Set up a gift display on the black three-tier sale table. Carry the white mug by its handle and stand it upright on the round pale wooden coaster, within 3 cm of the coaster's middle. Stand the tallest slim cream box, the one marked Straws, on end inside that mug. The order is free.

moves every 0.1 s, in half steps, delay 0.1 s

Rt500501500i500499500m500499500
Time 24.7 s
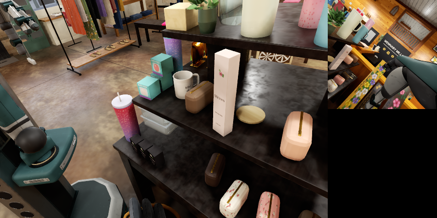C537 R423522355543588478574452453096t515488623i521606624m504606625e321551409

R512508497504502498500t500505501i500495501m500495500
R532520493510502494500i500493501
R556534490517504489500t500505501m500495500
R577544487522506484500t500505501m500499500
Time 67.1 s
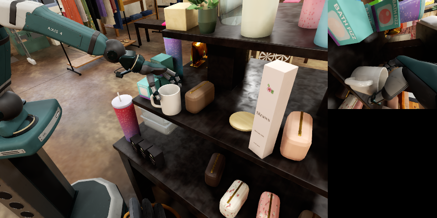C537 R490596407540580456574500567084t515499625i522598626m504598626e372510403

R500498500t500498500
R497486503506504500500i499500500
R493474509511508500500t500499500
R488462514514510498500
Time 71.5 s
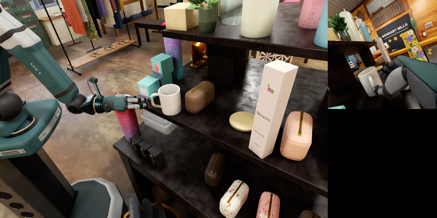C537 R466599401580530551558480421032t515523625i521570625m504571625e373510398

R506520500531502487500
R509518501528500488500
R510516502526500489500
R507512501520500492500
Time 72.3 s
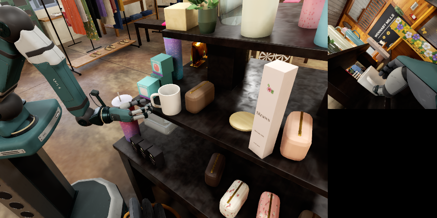C537 R468604402583500556556500417032t515523625i521570625m504571625e389521398

R500500500
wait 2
R507500506500498500500
R514500514500496500500
R517502519500496500500
R517502519500496500500
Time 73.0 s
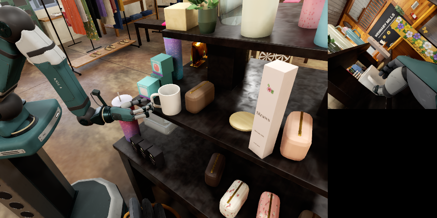C537 R470604403582500557557500418032t515523625i521570625m504571625e389521398

R516502517500496500500
R513502516500496500500
R506502510
hold
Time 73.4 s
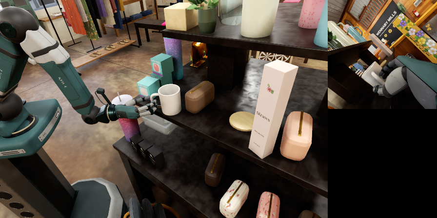C537 R473605407581500559559500419032t515523625i521570625m504571625e391522400

R500498500
hold
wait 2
R503500501t500506500i500496500m500495500
R503500503
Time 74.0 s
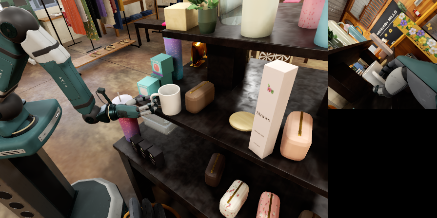C537 R473604408580500559559500420031t515524625i521570625m504570625e391522400

R504500505t500506500i500495500m500495500
R504500505500498500500t500505500i500495500m500495500
R504500505t500505500i500495500m500495500
R504500505t500505500i500495500m500495500
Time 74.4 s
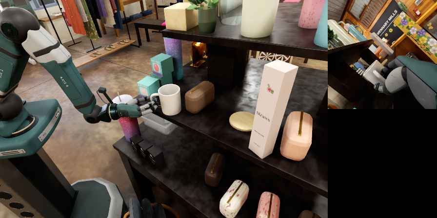C537 R474604409580500560560500420017t515531625i521563625m504563625e391522400

R504500505t500505500i500495500m500495500
R504500505t500505500i501495500m500495500
R505500507500498500500t500505500i500495500m500495500
R503500507t499505500i500496500m500495500
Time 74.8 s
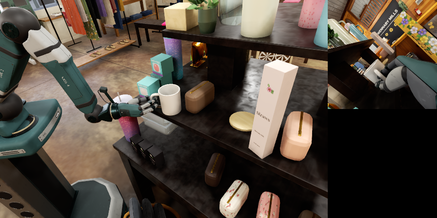C537 R475604409580500560560500420007t516536625i521558626m504558625e391523401

R502500506t499505500i500501500m500495500
R504500505t500503499i500498499m500499500
R504500505t501512496i500491497m500497498
R504500505500498500500t502520491i499484494m500494496
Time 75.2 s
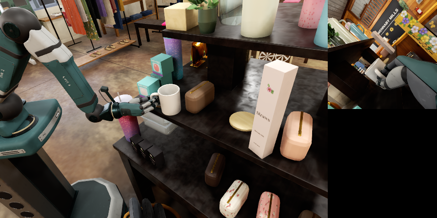C537 R476604411579500561561500421000t515542624i521555625m504553625e391523401

Rt503526487i498481492m500492496
hold
R500500500500500500500m501494497
Rm501494497
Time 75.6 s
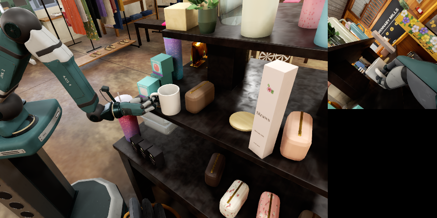C537 R476605411579500562562500421000t515547623i524551625m504550624e392523401

Rt501504497i498499498m501496496
Rt499487502i498500499
Rt496477504
Rt496476504m500496496
Rt495476502m500497496
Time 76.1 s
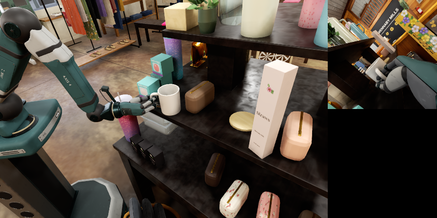C537 R476604411579500562562500421000t514536624i522552624m505547620e392523401

Rt496477499i499500499m500498496
Rt497483499m500498496
Rm500497496
Rm500496495
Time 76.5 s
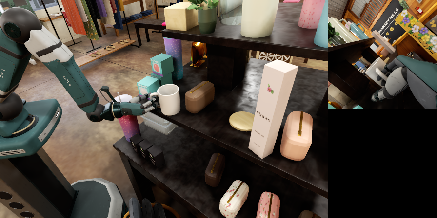C537 R476604411579500562562500421027t508506626i521551623m505544615e392523401

Rm501496494
hold
Rm500498499
Rm500500503
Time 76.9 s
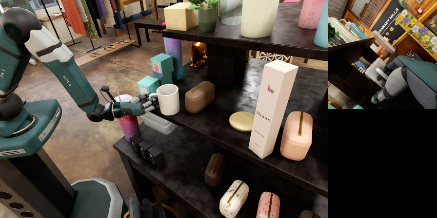C537 R476604411579500562562500421028t508504626i521552623m505541610e392523401

Rm500501504
R504500500m500503505
R512500502t500499499m500502502
R517500504t500497499m500501500
R514500503t500495499
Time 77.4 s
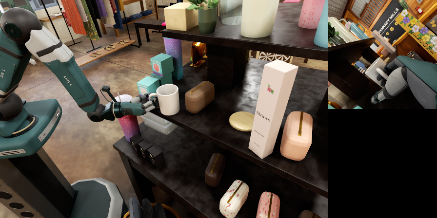C537 R477604412579500562562500421029t508504625i521552623m505543615e392523402

R510498502500500500500i499500500
hold
Ri499500500
Ri499500499
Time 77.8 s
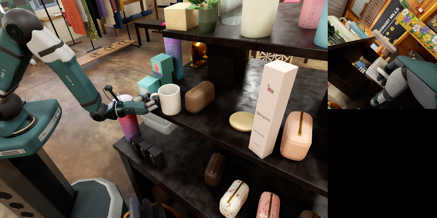C537 R479604412579500562562500421033t508499624i520551622m505543614e392524402

Ri500494496m500495494
Ri500489494m500492492
Ri500490494m500493492
Rm500496494
Rt500499500i500498497m500498495
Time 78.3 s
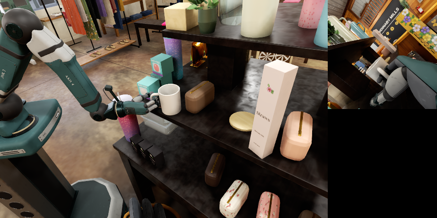C537 R479604412579500562562500421024t508499624i520541617m505536607e392524402

Ri500498497m500499495
Ri500498497m500500496
Ri500498497m500500496
Ri500498497m501500496
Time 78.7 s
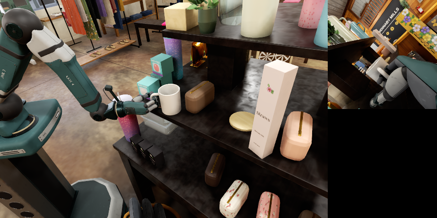C537 R479604412578500562562500422023t508498624i520537612m505534600e392524402

Ri500498497m501500496
Ri500498496m502500495
Rm501500495
Ri500499497m500499495
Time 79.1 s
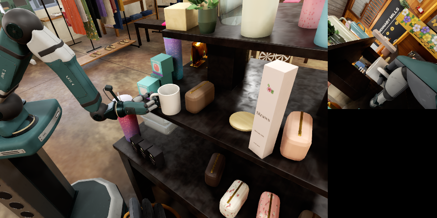C537 R479604412578500562562500422022t508498624i520535609m506534596e392524402

Ri500499496m499499495
Rm498499498
R502500504500500500500i500499496m498499502
R503500507500498500500i499499496m498499504
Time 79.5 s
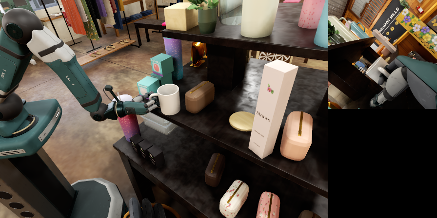C537 R479604412578500562562500422021t508498624i520533603m506534590e392524402

R504502509i499499496m500500505
R506500508500498500500i500499496m501501502
Ri500499496m501501500
Rm501501498
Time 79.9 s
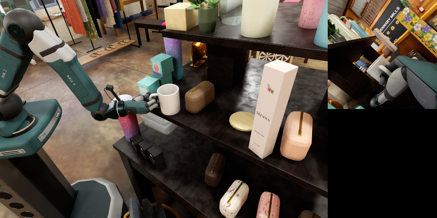C537 R480605414578500563563500422020t508498624i519532598m505533595e393524402

R501500502m502501498
Rm502501498
Rm501501500
Rm500500501
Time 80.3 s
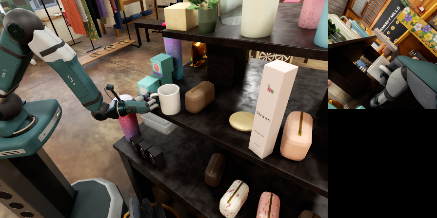C537 R480604414578500563563500422020t508498624i519531596m507534592e393524403

Rm498500503
Rm498500504
R501500502m498500504
hold
Rm499499500
Ri500499497m500500499
Ri500498494m501495490
R501500502i500498494
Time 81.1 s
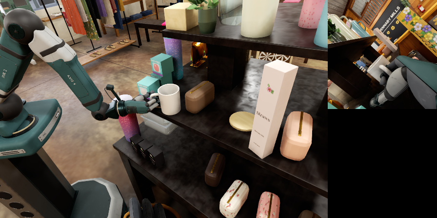C537 R480605414578500563563500422020t508498624i519531595m504533596e393524403

Ri500499494
Ri500500495
Ri500500496
Ri499500496
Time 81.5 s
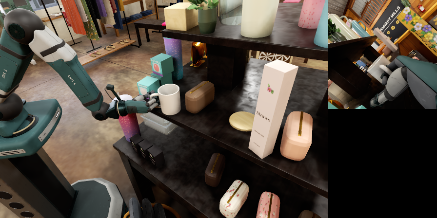C537 R480605414578500563563500422017t508498624i519530587m505529587e393524403

Ri499500496
Ri499501496
Ri499501496
Ri500501496
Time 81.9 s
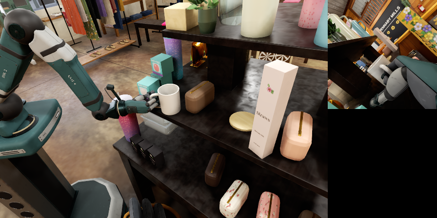C537 R480605415577500563563500423017t508498624i518530582m505529587e393524403

Ri501501496
Ri503501496
Ri503501497
Ri503501497
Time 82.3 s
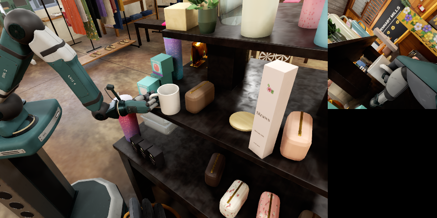C537 R480605414577500563563500423018t508498624i520532576m505529587e393524403

Ri501502497m500499499
R499500498m500499497
Rm501499496
Ri500500499m501499496
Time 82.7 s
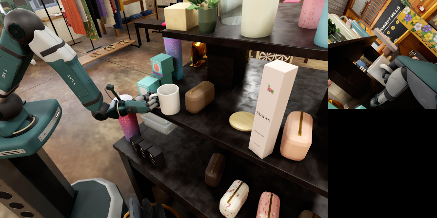C537 R480605414578500563563500422018t508498624i522534573m505528585e393524403

hold
Ri501501498
R498498501
R497496499500500494500i501501498
R497494499500500485500i501501499
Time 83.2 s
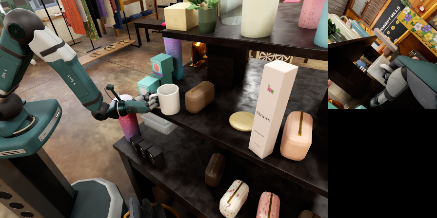C537 R480604414578500563563500422018t508498624i522535571m506527582e393524403

R500494500501500482500
R500494500501500482500t500499499
R498494501500500480500t500500499
R498492501500500480500
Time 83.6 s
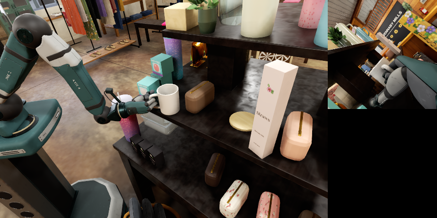C537 R480603414577491563563494422019t508498624i523536571m506527581e397528403

R498492501500500480500t499498500
R498490501500500480500t500499500
R497484497501500482500
R492478492501502482500t500501500i500499498
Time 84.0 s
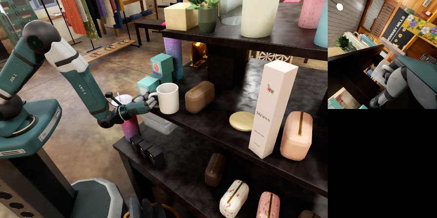C537 R480601414575479563561484422020t508497624i523536572m506526580e401533403

R490472482500504485500t500501500
R491472473499506487500t500499500
R495478467501506493500t500499500
R498486468501506497500t500501500
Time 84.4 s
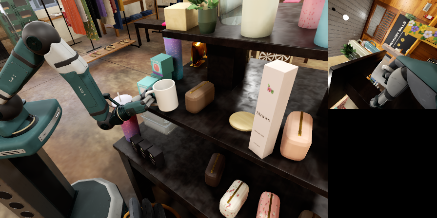C537 R478596411574472561558479421019t508497624i523536571m506526580e402533401

Rt500501500
R500498494
Rt500499500
R502498499t500499500
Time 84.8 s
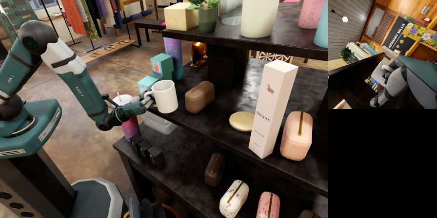C537 R478594407576471559555480419018t508498624i523536571m506526580e401532399

Rt500501500
Rt500501500
hold
R504496494500502500500t500499500
R518492480499504503500t500499500
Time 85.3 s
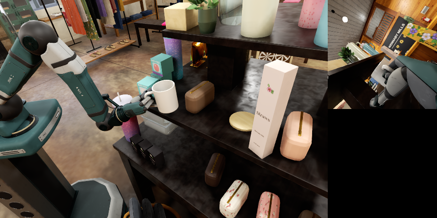C537 R478594406576471559555480419018t508498624i523536571m506526580e401532399

R530486464500506506500
R542482450501508508500
R550478442502510510500t500501500i500499498
R559478443502510510500
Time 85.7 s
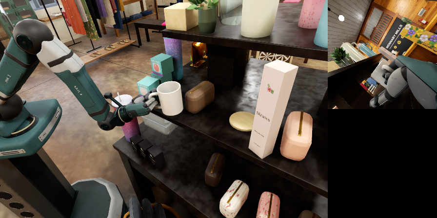C537 R484592400579474555553483417019t508497624i523536571m506526580e399530397

R564478445502508510500
R572478450502506510500t500499500m500501503
R578480459502506510500t500499500
R584486467501504508500
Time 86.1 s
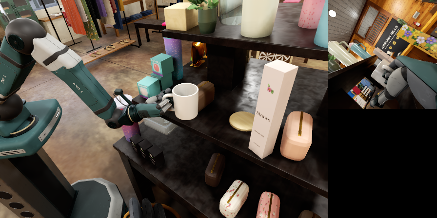C537 R498588389584479550549488414018t508498624i523536571m506526580e397529393

R584492474500502506500m500502502
R582500479500502506500
R577504483499502507500
R573508487499500507500t500501500
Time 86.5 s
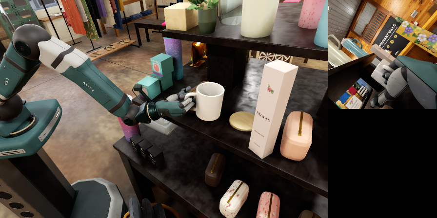C537 R516587384585482549548492413019t508497624i523536571m507526580e402534391

R572512490500500506500t500499500
R568514491500500506500t500501500
R567516494500500504500i500499498
R563516495500500504500t500501500
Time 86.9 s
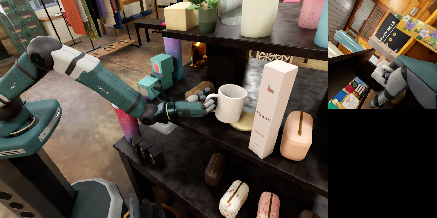C537 R532589383586486549549494413019t508497624i523536571m507526580e408543391

R557516496500500504500t500498500
R546510496t500499500
R531506496501500502500
R514502496t500501500
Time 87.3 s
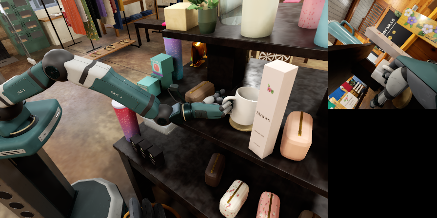C537 R543592382586488550550496413019t508497624i523536571m507526580e413553391

hold
R499498498
Rt500499499i499499497
Rt500500499
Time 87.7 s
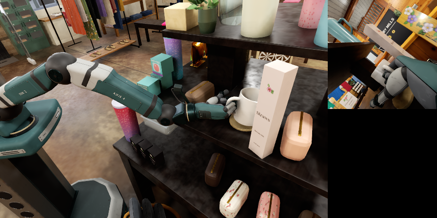C537 R546593382586488550550497413018t508497624i523536571m507526580e414555390

hold
Rt500498500i500499498
R500502500498500501500t500500501
R504510500500500504500
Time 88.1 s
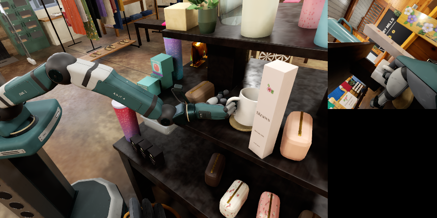C537 R546593382586488550550497413019t508497623i523536570m506526580e414555390

R504516500501500508500
R500518500501500508500t500501500
R496518500499500507500
R493516499497500508500
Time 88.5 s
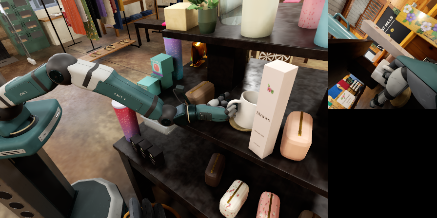C537 R547597382586492550550500413019t508497624i523536570m506526580e414555390

R493516499497500508500t500499500
R492514501497500508500t500499500
R492514501497500508500t500500499
R494514500497500508500
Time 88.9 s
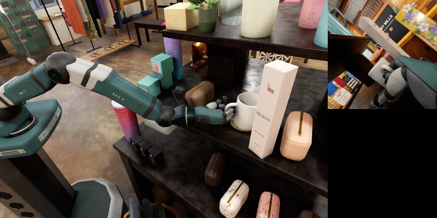C537 R545600382587497549549501413019t508497624i523535569m506527582e413554390

R496512500t500501500
R498508501499500503500t500499500i500501501m500500498
R498504501t500499500
Rt499500500
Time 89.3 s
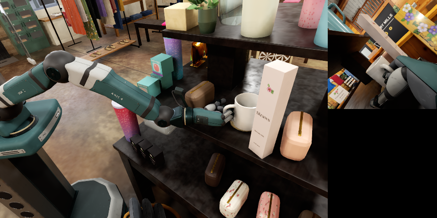C537 R544603382587502549549502413019t508498624i523535569m507527582e413553390

Rt500501500i501501500
R500500500i501501499
Ri501501498
Rt500499500i501499504m499505511
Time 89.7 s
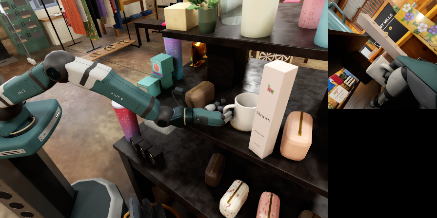C537 R544603382587502549549502413019t507498624i524537569m507527581e413553390

Rt500499500i500500506
Ri499501507m499505511
Ri499500505m500506510
Ri499498503m500507510
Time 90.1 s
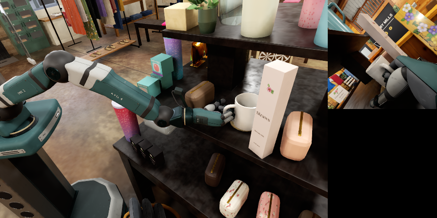C537 R544603382587502549549502413022t508497624i524537574m506532591e413553390

Ri500497502m500508510
Rt500499500i500497502m499507509
Rt500501500i500497501m499504506
Rt500501500i500496501m500500501
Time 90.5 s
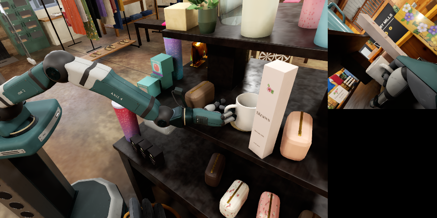C537 R544603382587502549549502413025t508497624i523535579m505538602e413553390

Rt500501500i500495500m501495495
Rt500499500m502493490
Rt500499500i500497501m502493490
Ri500500504m502495491
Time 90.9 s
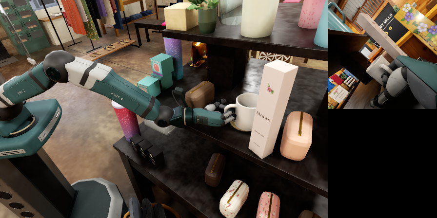C537 R544603382587502549549502413020t508498624i523531581m505536601e413553390

Rt500501500i500500505m500500499
Ri500501506m499504505
Ri500500505m498504506
Rt500499500i499500504m499503504
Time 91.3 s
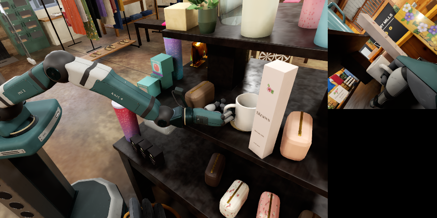C537 R544603382587502549549502413018t508497624i523530587m507532594e413553390

Rt500499500i498501505
Ri498501505m500501501
Ri499501505
Ri500501504m500501501
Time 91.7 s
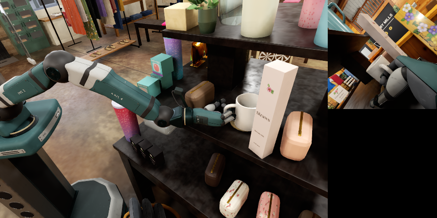C537 R544603382587502549549502413020t508497624i521530593m506535598e413553390

Ri500501504m500501502
Rt500501500i500501504
Rt499500500i500501504m499500501
Rt500501500i500501504
Ri500501504m499499499
